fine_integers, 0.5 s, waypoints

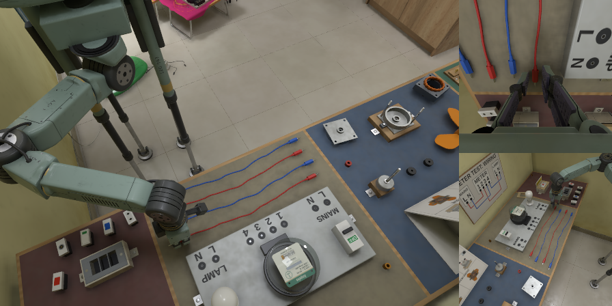R 716 54 44, 1 -9 -100, 99 12 0, 24. Base. Camera 958 147 836, -49 13 -86, 33 94 -4
71555,5352,4384,20407,23012,-896,2409,0,0,0

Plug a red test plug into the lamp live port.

71494,5277,1770,20405,23012,-889,2406,7,11,0
